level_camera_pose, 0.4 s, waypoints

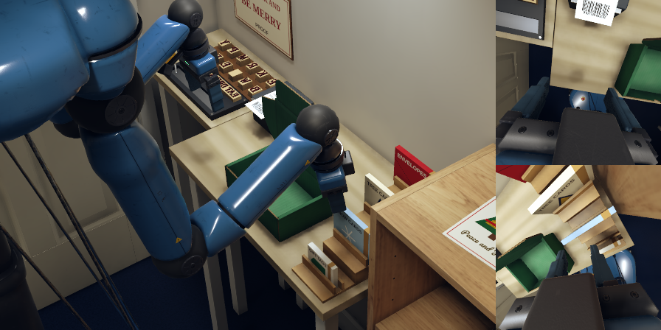R 90 1098 1183, 15 96 22, 14 20 -97, 40. L -180 1112 1569, 9 99 6, 54 0 -84, 94. Base. Camera 1284, -5 65 76, 100 7 0
R522775546515596522514520403040 L455778642509599506554500416094 B500500500

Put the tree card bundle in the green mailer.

R535775552509599507457510410040
